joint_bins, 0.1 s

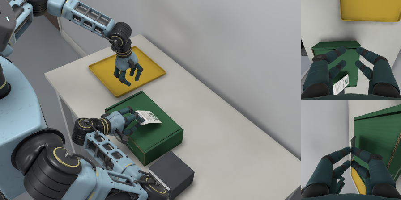R joints 44 23 -95 120 -27 -98 -90, 437 -9 157, 93 1 -37, -37 -1 -93, 0, tips 19 -6 130, 19 6 130, -19 6 130, -19 -6 130. L joints 111 35 -124 95 -81 62 55, 527 169 178, 14 0 -99, 99 0 14, 22, tips 19 19 131, 19 -19 131, -19 -19 131, -19 18 131. Torso joints 731. Base. Camera 23 -629 1020, 42 56 -72, 80 -60 1

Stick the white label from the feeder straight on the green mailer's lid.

128 122 129 121 129 129 127 0 128 128 128 128 128 128 128 128 128 128 128 128 128 128 128 128 128 128 128 51 128 128 128 128 128 128 128 128 128 128 128 128 128 128 128 128
